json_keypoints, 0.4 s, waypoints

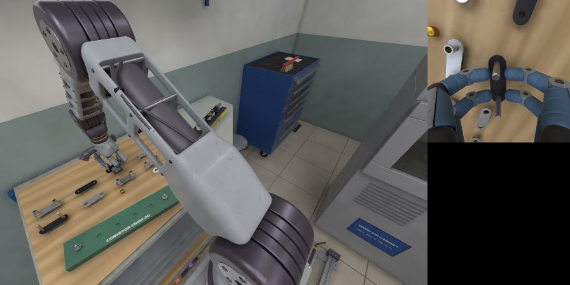R 892 36 48, 1 0 -100, 95 33 1, 18, tips 18 -18 130, 18 16 130, -18 16 130, -18 -18 131. Base. Camera 243 127 604, 51 -57 -65, -74 -67 0
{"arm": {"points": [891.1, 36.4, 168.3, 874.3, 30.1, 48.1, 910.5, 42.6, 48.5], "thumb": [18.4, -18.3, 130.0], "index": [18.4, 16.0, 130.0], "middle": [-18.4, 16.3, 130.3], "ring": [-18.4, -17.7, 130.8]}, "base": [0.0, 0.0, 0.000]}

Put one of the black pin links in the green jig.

{"arm": {"points": [818.5, 80.4, 192.1, 806.8, 78.6, 72.1, 830.4, 82.1, 72.2], "thumb": [18.4, -12.4, 126.9], "index": [18.4, 5.0, 123.9], "middle": [-18.4, 4.4, 124.3], "ring": [-18.4, -3.7, 123.7]}}
